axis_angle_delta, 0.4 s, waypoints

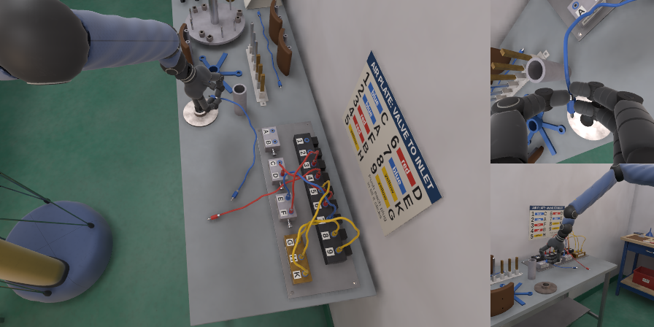R 470 -917 148, 26 -37 -89, -84 38 -40, 2, tips 0 -15 159, 15 5 161, -15 13 160. Base. Camera -252 -1130 1041, 46 7 -88, 13 -99 -1

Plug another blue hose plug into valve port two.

position: -4.6 -8.4 -1.7; rotation: -0.86 0.50 -0.10 12.2; gripper: 0.0; thumb: 0.0 0.9 -0.5; index: 0.0 -0.8 -0.5; middle: 0.0 -0.8 -0.4
base: 0.0 0.0 0.0
